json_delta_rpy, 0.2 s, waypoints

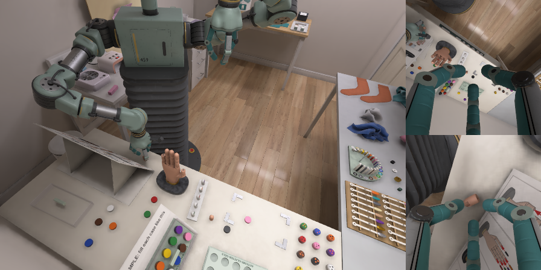R 383 -70 57, -5 -2 -100, 80 -59 -3, 32, tips 0 -24 147, 21 12 147, -20 12 147. L 376 252 539, 0 0 -100, -57 82 0, 27, tips 0 22 147, 19 -11 147, -19 -11 146. Base. Camera 998 110 844, -67 11 -73, 10 99 6

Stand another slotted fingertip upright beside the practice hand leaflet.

{"right": {"position": {"x": 0.3, "y": 0.2, "z": 6.8}, "grip": 0.23, "thumb": {"thumb_x": 0.0, "thumb_y": 0.6, "thumb_z": -0.1}, "index": {"index_x": 0.0, "index_y": 0.6, "index_z": 0.0}, "middle": {"middle_x": -0.6, "middle_y": 0.7, "middle_z": 0.0}}, "left": {"position": {"x": 0.0, "y": 0.1, "z": 0.0}, "rotation": {"roll": 0.1, "pitch": 0.0, "yaw": 0.0}, "grip": 0.20, "thumb": {"thumb_x": 0.0, "thumb_y": 0.3, "thumb_z": 0.2}, "index": {"index_x": 0.1, "index_y": -0.5, "index_z": 0.1}, "middle": {"middle_x": -0.3, "middle_y": -0.3, "middle_z": 0.1}}, "base": {"forward": 0.0, "left": -0.1, "turn_left": 0.0}}
